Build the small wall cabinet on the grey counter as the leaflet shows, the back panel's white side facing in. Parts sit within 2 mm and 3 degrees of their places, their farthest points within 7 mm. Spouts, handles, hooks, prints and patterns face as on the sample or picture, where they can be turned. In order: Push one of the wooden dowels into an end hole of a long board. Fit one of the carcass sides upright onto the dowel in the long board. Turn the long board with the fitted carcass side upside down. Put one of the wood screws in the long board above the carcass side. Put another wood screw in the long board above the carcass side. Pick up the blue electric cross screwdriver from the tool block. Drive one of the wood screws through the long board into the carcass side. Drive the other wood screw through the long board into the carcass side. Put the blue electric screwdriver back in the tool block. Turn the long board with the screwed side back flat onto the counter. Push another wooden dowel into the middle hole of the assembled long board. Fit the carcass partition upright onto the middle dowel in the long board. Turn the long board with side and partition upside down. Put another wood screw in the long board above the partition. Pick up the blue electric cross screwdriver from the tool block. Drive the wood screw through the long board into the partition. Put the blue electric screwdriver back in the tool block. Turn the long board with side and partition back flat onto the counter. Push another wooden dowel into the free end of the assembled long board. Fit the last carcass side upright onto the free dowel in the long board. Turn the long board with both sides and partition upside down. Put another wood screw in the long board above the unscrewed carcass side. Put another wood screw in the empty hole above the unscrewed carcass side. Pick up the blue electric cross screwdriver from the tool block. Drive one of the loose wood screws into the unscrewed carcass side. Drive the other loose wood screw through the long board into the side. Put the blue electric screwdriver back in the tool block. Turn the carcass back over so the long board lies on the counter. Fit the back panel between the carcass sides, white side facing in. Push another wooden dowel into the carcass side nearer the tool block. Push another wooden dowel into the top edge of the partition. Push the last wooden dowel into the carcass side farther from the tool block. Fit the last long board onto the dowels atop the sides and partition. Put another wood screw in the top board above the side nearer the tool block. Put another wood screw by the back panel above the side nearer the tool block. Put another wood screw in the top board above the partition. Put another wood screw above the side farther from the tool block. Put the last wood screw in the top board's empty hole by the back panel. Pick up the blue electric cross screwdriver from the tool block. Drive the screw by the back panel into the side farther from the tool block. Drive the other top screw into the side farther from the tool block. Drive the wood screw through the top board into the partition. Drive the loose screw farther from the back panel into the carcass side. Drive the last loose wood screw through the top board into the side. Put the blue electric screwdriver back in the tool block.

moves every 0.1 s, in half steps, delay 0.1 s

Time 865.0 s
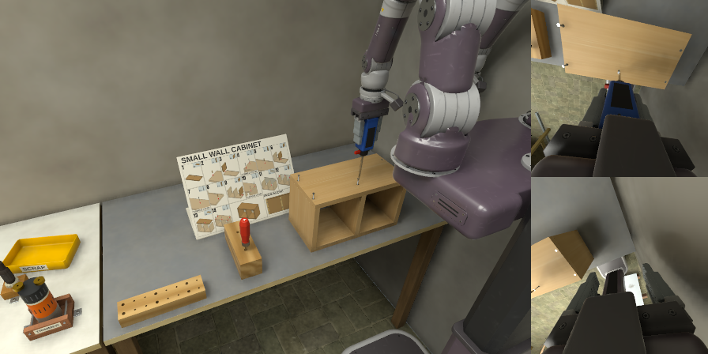C535 R656621510500600500599500517080e661508469 L574622471502600497593499537046e575504436

L499516496
L499522496
hold
L497524495
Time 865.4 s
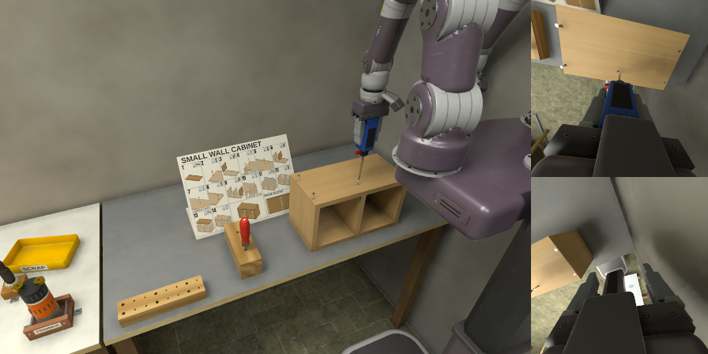C535 R657621509500600500599500517080e661508470 L574622471502600498593498537046e575505437

hold
L495522495
hold
L500498494
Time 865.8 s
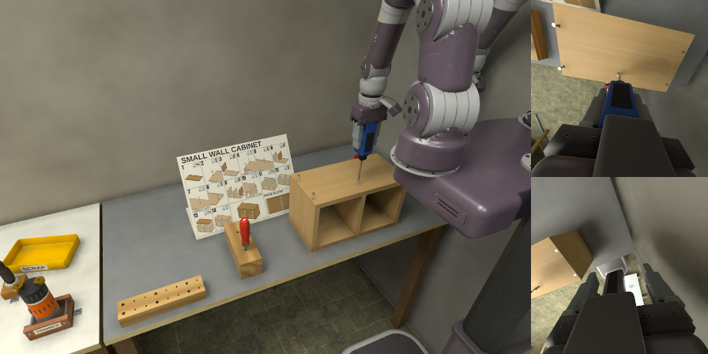C535 R656621510500600500599500517080e661508469 L574626471502600497593499537046e575507439

hold
hold
L501498496
L499500496
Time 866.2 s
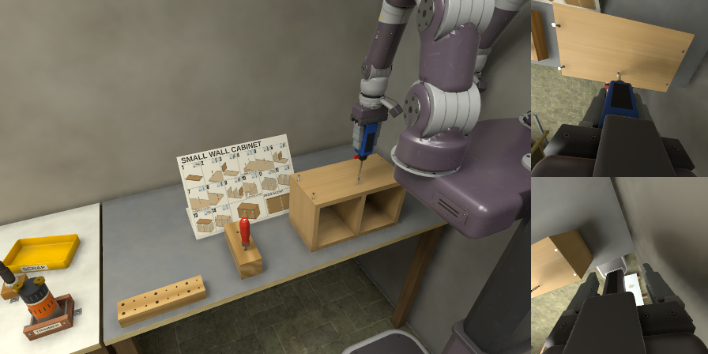C535 R657621509500600500599500517080e661508469 L574626471502600498593499537046e575507439

hold
hold
hold
L501486496
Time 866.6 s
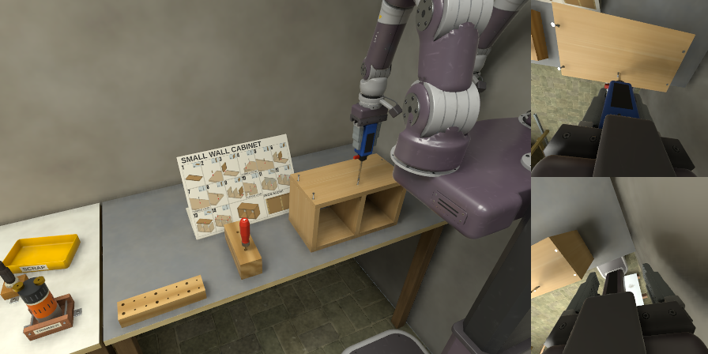C535 R656621510500600500599500517080e661508469 L574626471502600498593499537046e575507439

L501476496
L498476499
L496482499
L498494499
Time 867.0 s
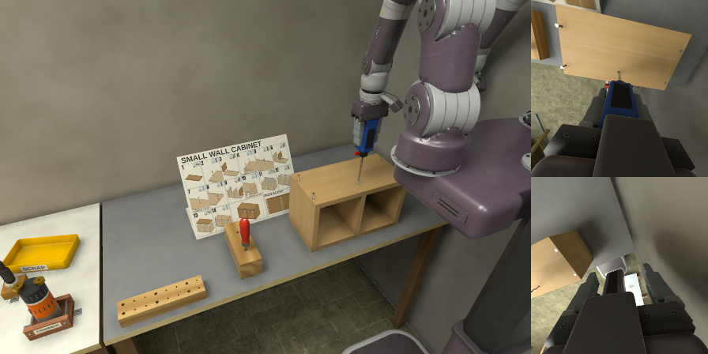C535 R657621509500600500599500517080e661508469 L574622471502600498593499537046e575505437

L500506500
L500512498
L500512498
L500506498
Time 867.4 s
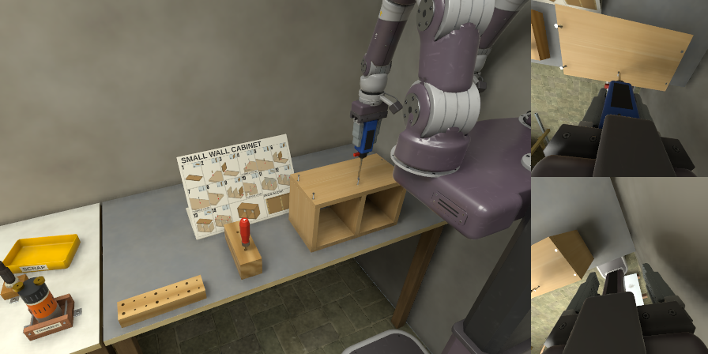C535 R656621510500600500599500517080e661508469 L574624471502600497593499537046e575506438

L500502498
hold
L501500496
hold
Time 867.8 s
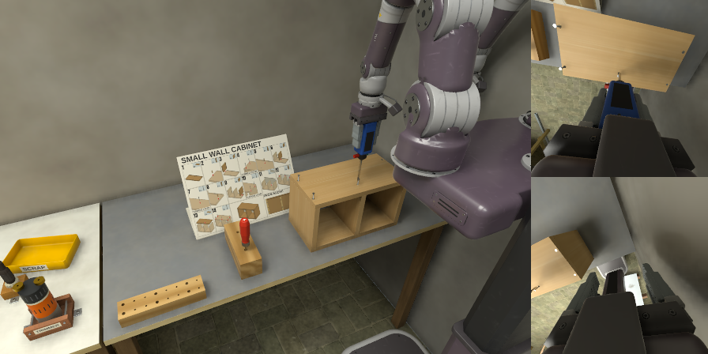C535 R657621509500600500599500517080e661508469 L574625471502600497593499537046e575507439

L500500498
L500500498
hold
hold
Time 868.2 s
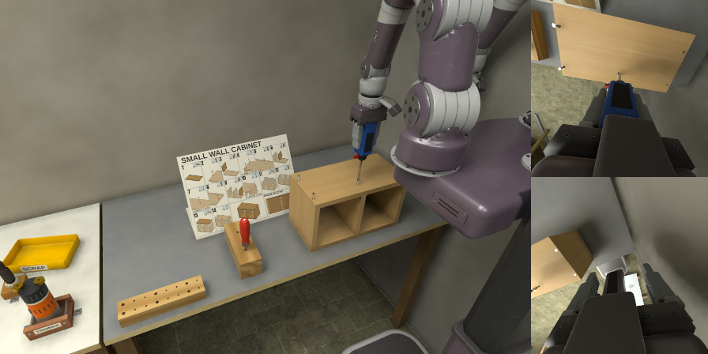C535 R656621510500600500599500517080e661508469 L574626471502600497593499537046e575507439

L499498496
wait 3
L501486498
L501476496
L499476494
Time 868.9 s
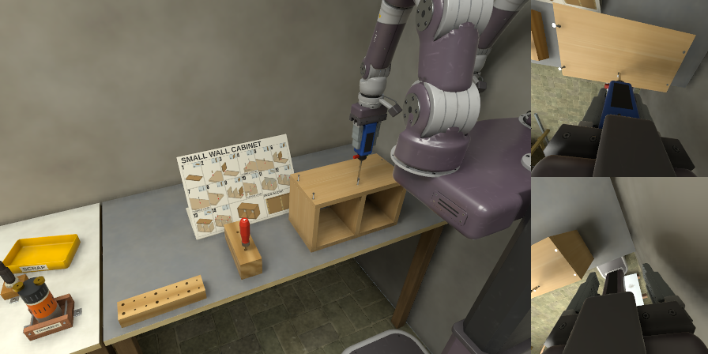C535 R656621510500600500599500517080e661508469 L574625471502600497593499537046e575506439

L497482495
L497494495
L499506496
L499512496
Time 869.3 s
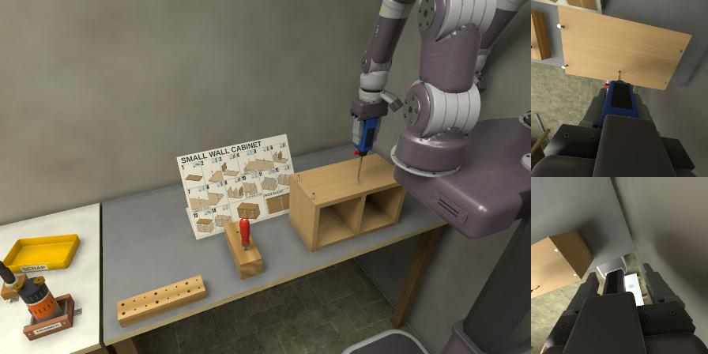C535 R657621509500600500599500517080e661508469 L573622471502600498593499537046e575504437

L501512496
L501512496
hold
L499514494
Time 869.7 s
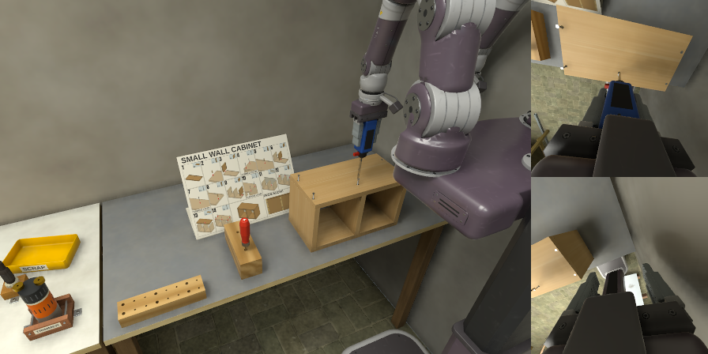C535 R657621509500600500599500517080e661508469 L573623471502600498593499537046e575505438

L497512495
hold
L500498494
hold
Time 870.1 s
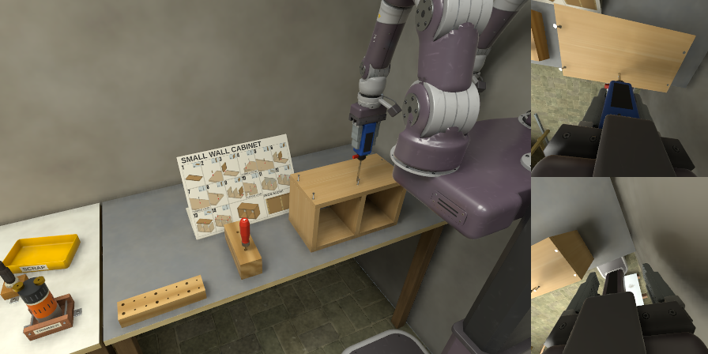C535 R656621510500600500599500517080e661508469 L573626471502600498593499537046e574507439

hold
L501500496
hold
hold
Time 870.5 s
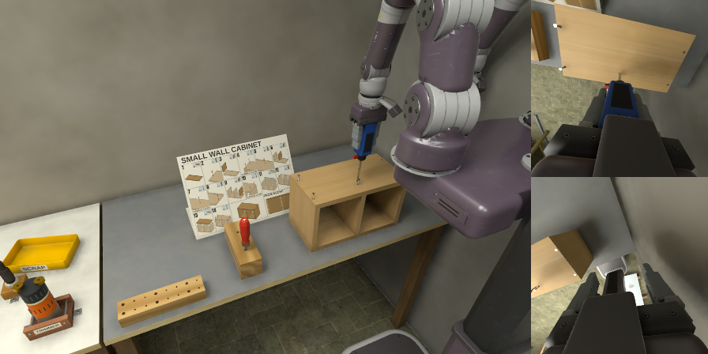C535 R657621509500600500599500517080e661508469 L573626471502600498593499537046e575507439

hold
hold
hold
L501486496
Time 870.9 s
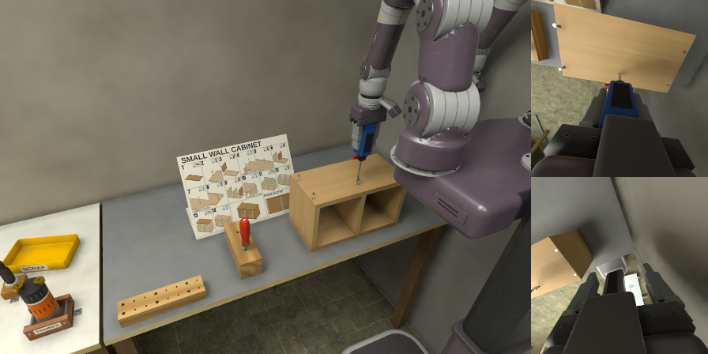C535 R656621510500600500599500517080e661508469 L573626471502600498593499537046e575507439

L501476496
L500476494
L502482491
L502494493
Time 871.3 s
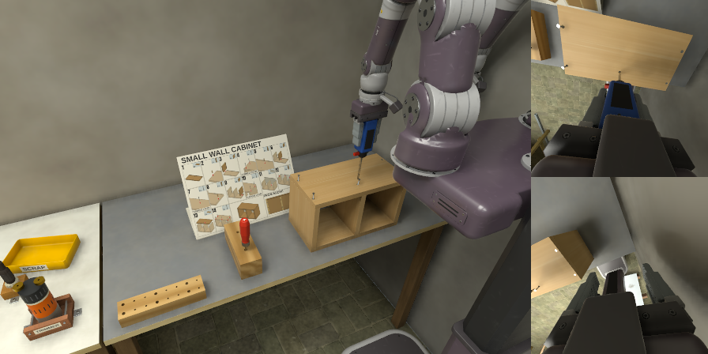C535 R656621510500600500599500517080e661508469 L573623470501600498593499537046e575505437

L501506496
L501512496
L501512496
L503510495
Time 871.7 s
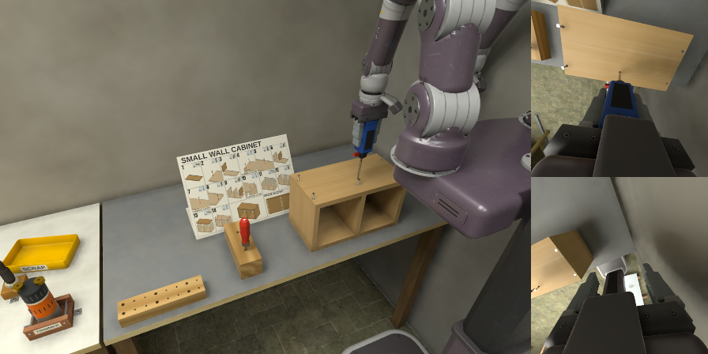C535 R656621510500600500599500517080e661508469 L573623470501600498593499537046e575505437

L502512493
hold
L498514492
L497506495
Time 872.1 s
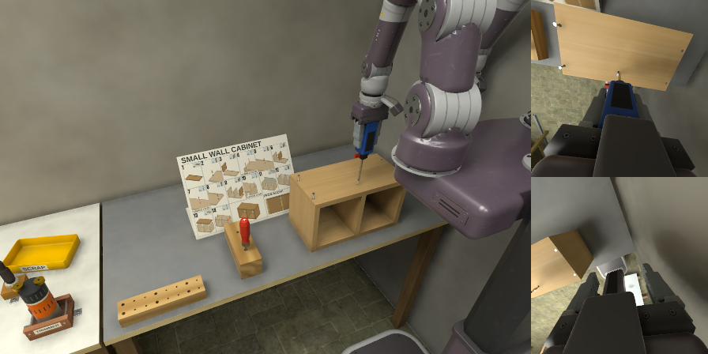C535 R657621510500600500599500517080e661508469 L574625470502600499593498537046e575506438

hold
L498500492
hold
L499500494
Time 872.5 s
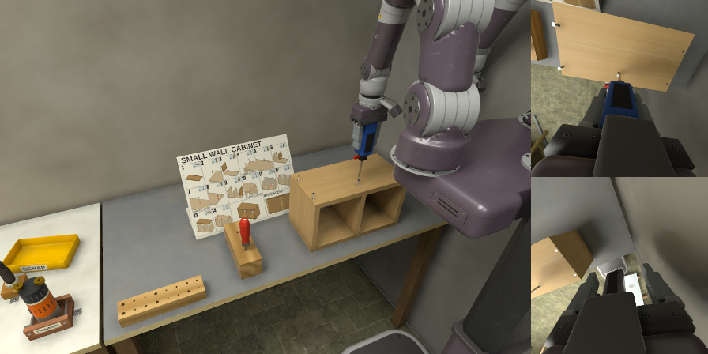C535 R657621510500600500599500517080e661508469 L574626470502600499593498537046e575506438

hold
hold
hold
hold
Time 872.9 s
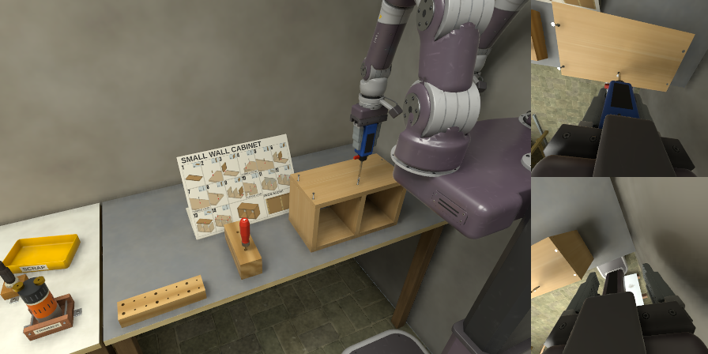C535 R657621510500600500599500517080e661508469 L574626470503600499593498537046e575507439

hold
L499488494
L500478494
L500476494
L500482494
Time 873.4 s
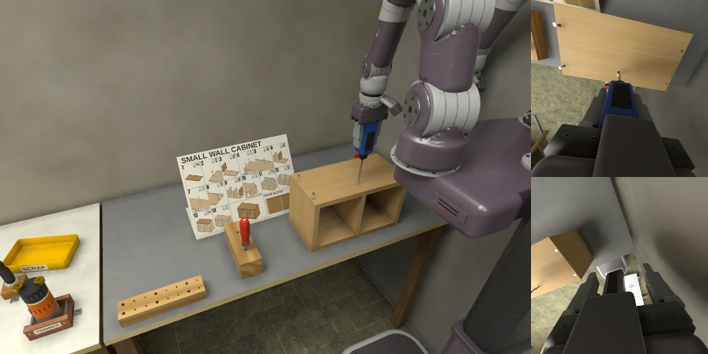C535 R657621510500600500599500517080e661508469 L574624470502600499593498537046e575505437

L501494496
L499506496
L498514499
L498512499
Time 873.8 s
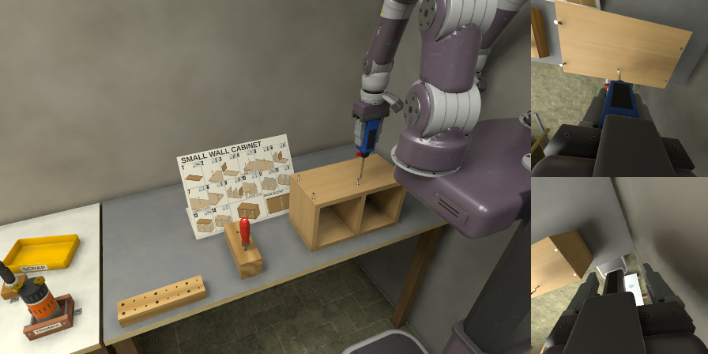C535 R657621509500600500599500517080e661508469 L575623470503600497593498537046e575505437

L498506500
L498502499
hold
L497500497
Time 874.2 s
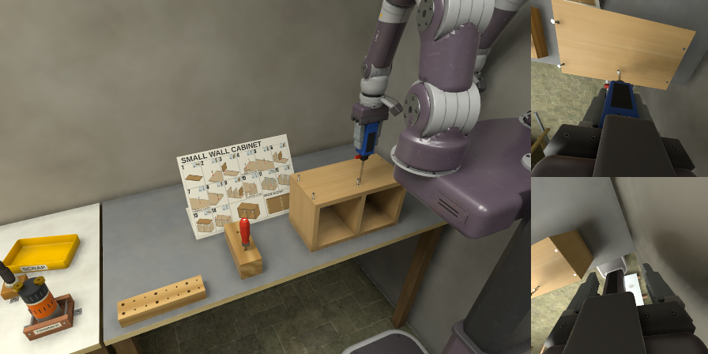C535 R657621510500600500599500517080e661508469 L574625470503600497593498537046e575506439

L498500499
L498500499
hold
L498500499
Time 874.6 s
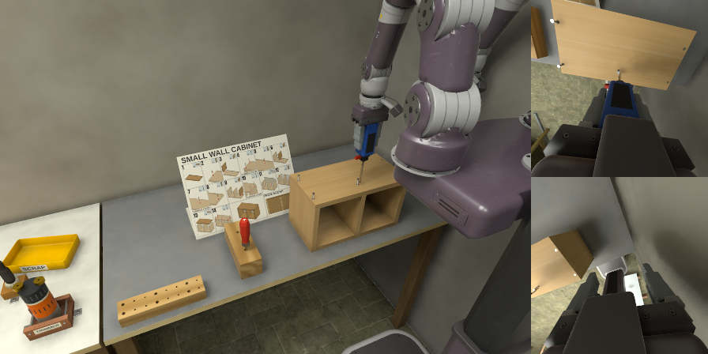C535 R657621509500600500599500517080e661508469 L574626470503600497593499537046e575507439

hold
hold
hold
L499488496
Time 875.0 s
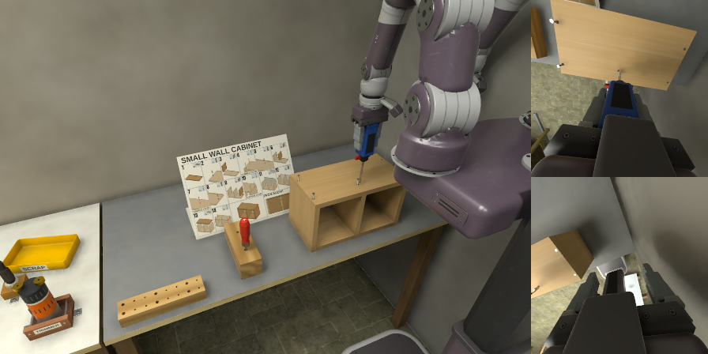C535 R657621509500600500599500517080e661508469 L574626470503600497593498537046e575507439

L500478498
L500474500
L500480502
L500494500
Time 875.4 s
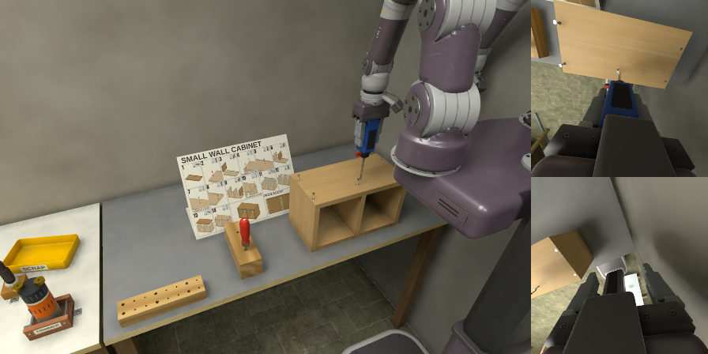C535 R657621510500600500599500517080e661508469 L575622470503600497593499537046e575505437

L500506498
L500512498
L500512498
L499508496
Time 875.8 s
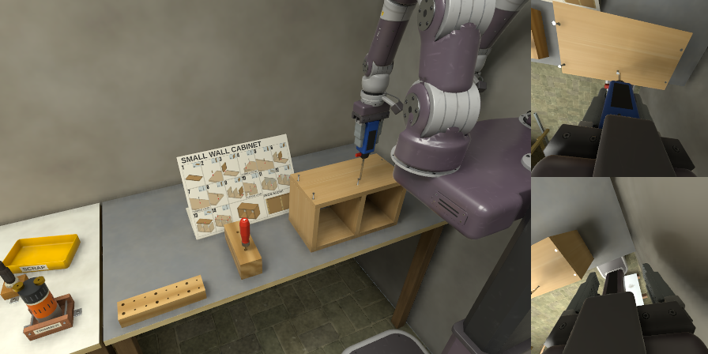C535 R657621510500600500599500517080e661508469 L575624471502600497593499537046e575505438

L499502496
L499500496
hold
L499500496
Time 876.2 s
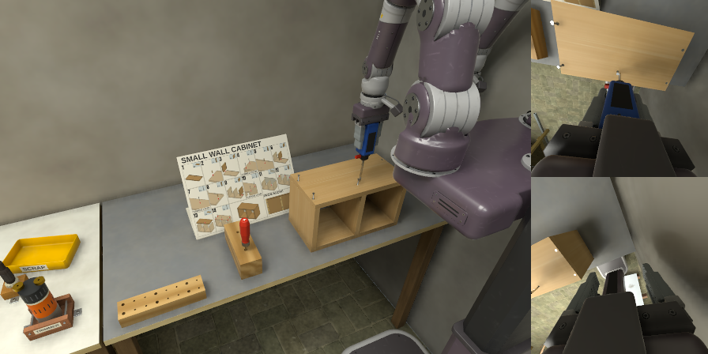C535 R657621509500600500599500517080e661508469 L575625470502600497593499537046e575506439

hold
L499500496
hold
hold
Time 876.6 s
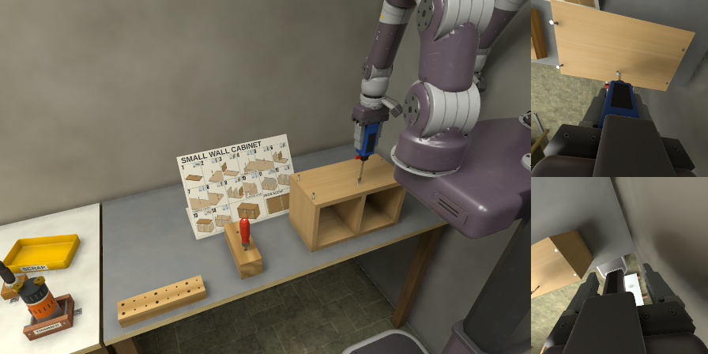C535 R657621510500600500599500517080e661508469 L575626470502600497593499537046e575507439

L499498496
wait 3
L499486496
L499476496
L500474500
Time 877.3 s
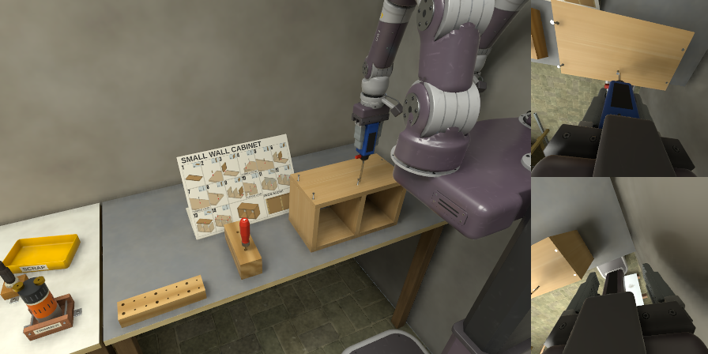C535 R657621510500600500599500517080e661508469 L575625470502600497593499537046e575506438

L498482500
L496494501
L498506500
L500512500
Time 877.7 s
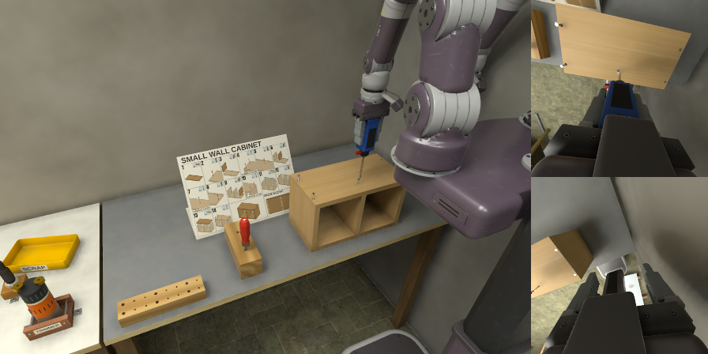C535 R657621509500600500599500517080e661508469 L575622471502600497593499537046e575504437

L500512498
L499510496
L499512496
L497512497
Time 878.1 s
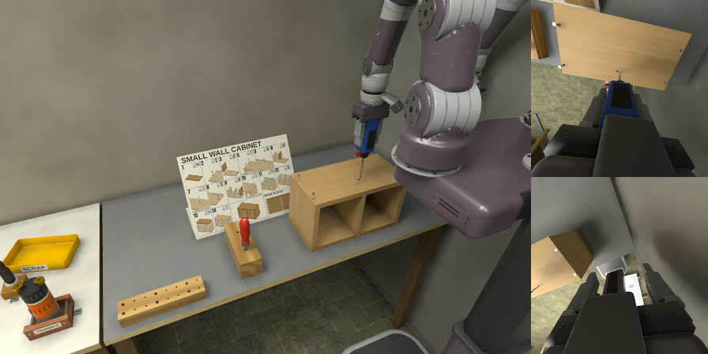C535 R657621509500600500599500517080e661508469 L575624471502600497593499537046e575505438

hold
L499498496
hold
L501498496
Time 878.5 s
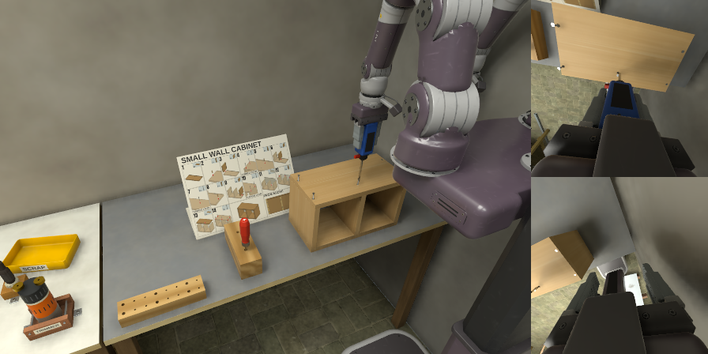C535 R656621510500600500599500517080e661508469 L574626471502600497593499537046e575507439

L501500496
hold
hold
hold
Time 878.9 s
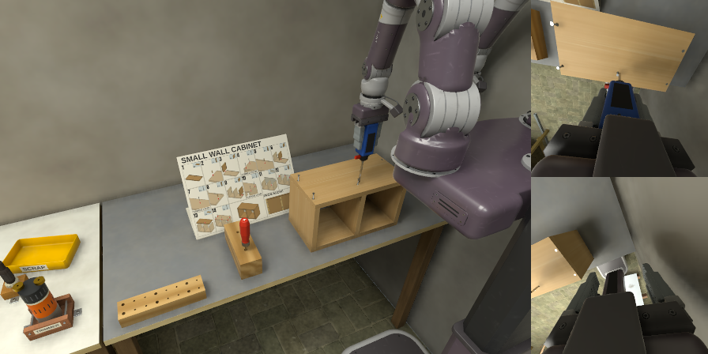C535 R657621510500600500599500517080e661508469 L575626471502600497593499537046e575507439

hold
L499486496
L499474496
L499462494
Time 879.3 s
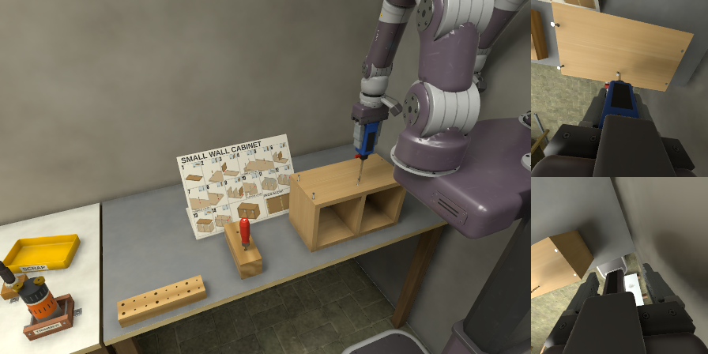C535 R657621510500600500599500517080e661508469 L575624471502600498593499537046e575506439

L499456494
L497460495
L497470497
L500482498
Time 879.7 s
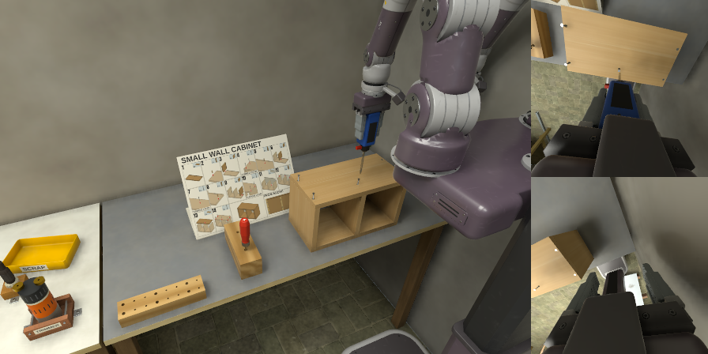C535 R657621509500600500599500517080e661508469 L574616470502600497593499537046e575501433

hold
hold
hold
L499506496
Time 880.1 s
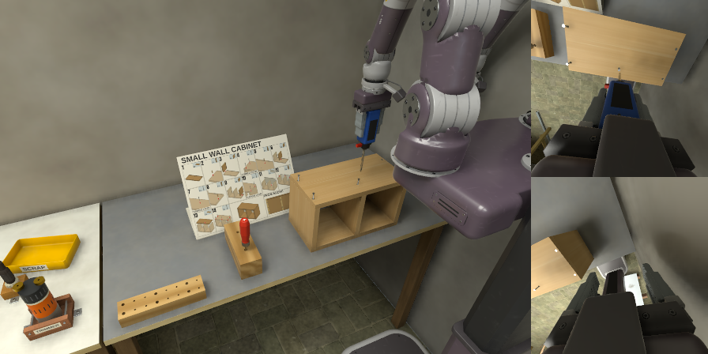C535 R656621510500600500599500517080e661508469 L574615470502600497593499537046e576500432

L497514495
L497516495
L497514497
L499510496
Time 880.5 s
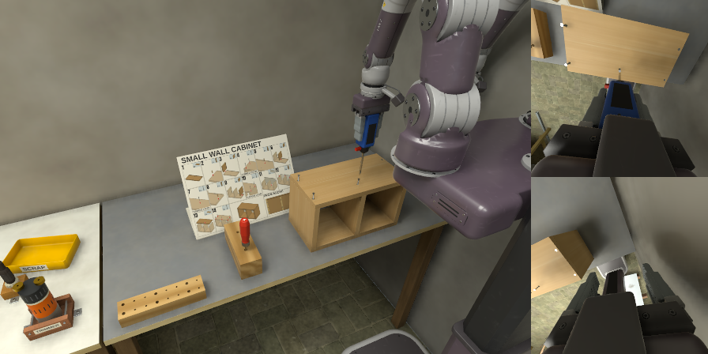C535 R656621509500600500599500517080e661508469 L574619470502600497593499537046e575502434

L501504496
hold
hold
hold
L500504498
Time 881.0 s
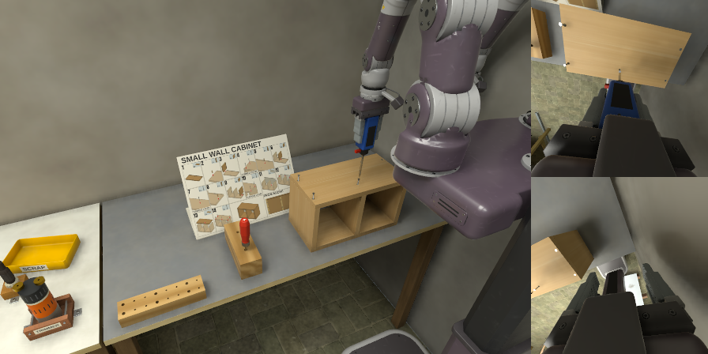C535 R657621509500600500599500517080e661508469 L574620470502600497593499537046e575503435

L500510498
L499512496
L499512496
L501514496
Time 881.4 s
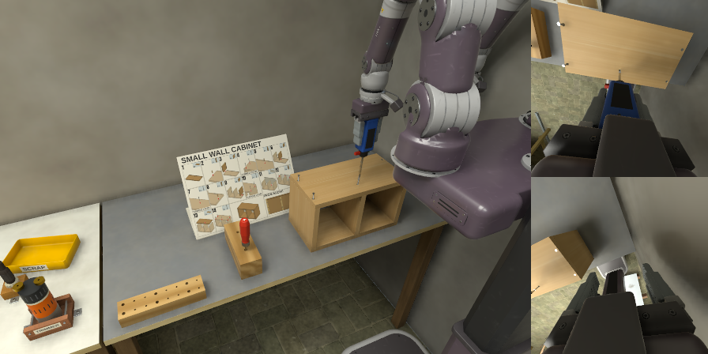C535 R656621510500600500599500517080e661508469 L574622470502600497593499537046e575504436

L501518496
L499516496
L499518496
hold
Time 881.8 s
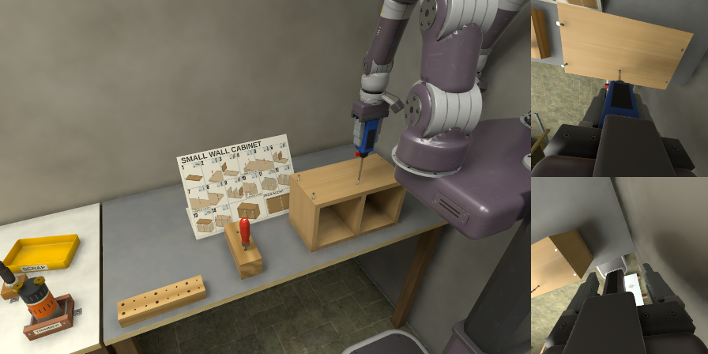C535 R657621509500600500599500517080e661508470 L574623470502600498593499538046e575505437

L499518496
L499518496
L499520496
hold
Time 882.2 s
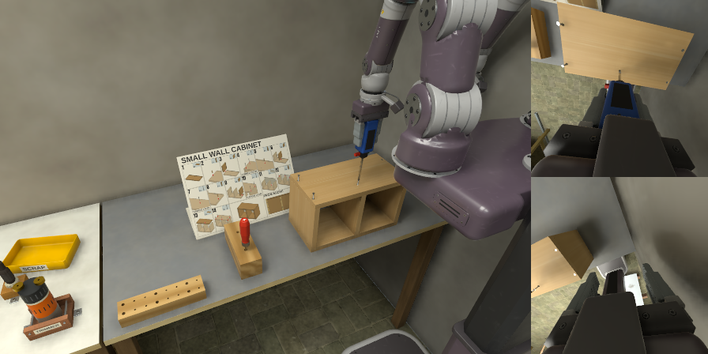C535 R657621509500600500599500517080e661508470 L574623470502600498593499538046e575505437

hold
L499520496
hold
hold
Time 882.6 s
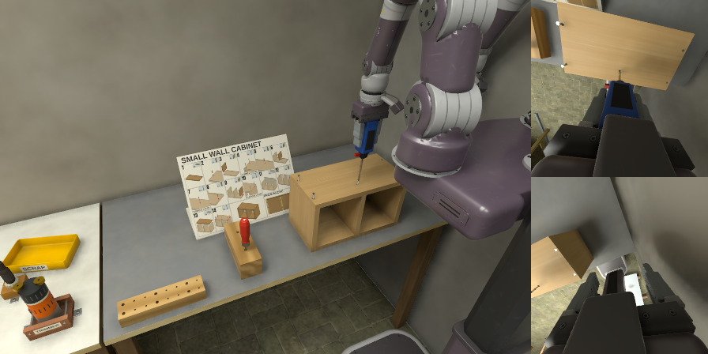C535 R657621509500600500599500517080e661508469 L574623470502600498593499538046e575505438

hold
hold
hold
hold
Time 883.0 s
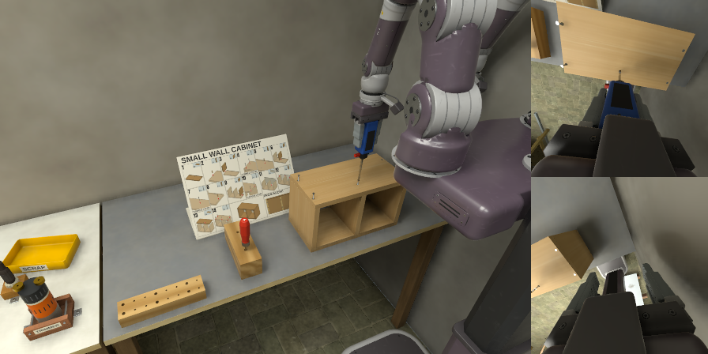C535 R657621509500600500599500517080e661508469 L574624470502600498593499538046e575505438

L499522496
L499526496
L499528496
hold
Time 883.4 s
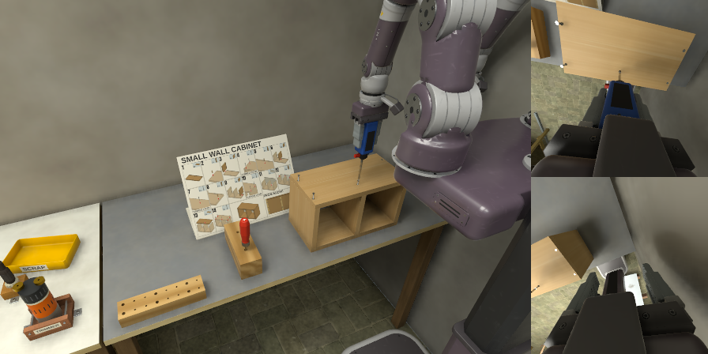C535 R657621509500600500599500517080e661508469 L574624470502600498592499538046e575506438

hold
L500528498
hold
L499528496
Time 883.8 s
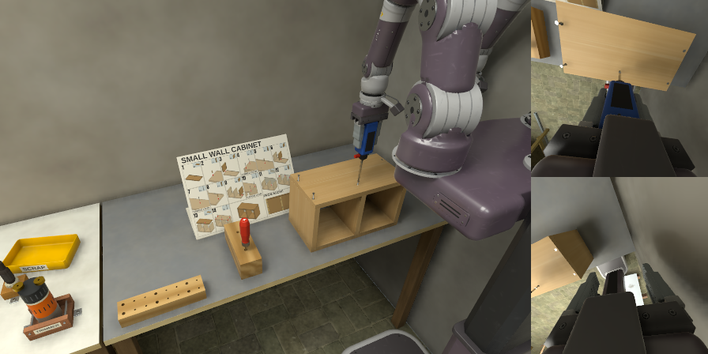C535 R657621509500600500599500517080e661508469 L574624470501600497592500538046e575506438

hold
hold
L499528496
hold
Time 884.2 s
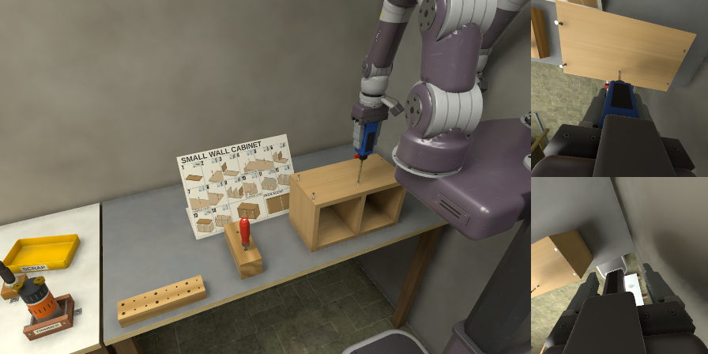C535 R657621509500600500599500517080e661508469 L574625470501600497592500538046e575506439

hold
L499528496
hold
hold
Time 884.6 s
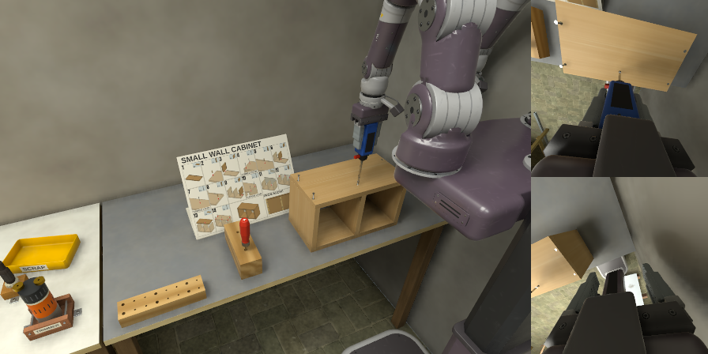C535 R657621509500600500599500517080e661508469 L574625470501600497592500538046e575506439

L499528496
hold
hold
L499528496
